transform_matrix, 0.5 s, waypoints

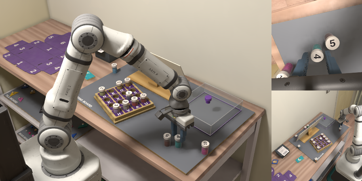R 403 -293 69, 0 0 -100, 17 99 0, 36. Base. Camera -397 -885 996, 57 58 -58, 68 -73 -5
matrix: -0.986 0.165 0.001 0.403 0.165 0.986 0.004 -0.293 0.000 0.004 -1.000 0.069; gripper: 0.036
base: 0.000 0.000 0.000

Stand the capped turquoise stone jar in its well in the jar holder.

matrix: -0.986 0.165 0.001 0.402 0.165 0.986 0.004 -0.293 0.000 0.004 -1.000 0.063; gripper: 0.024
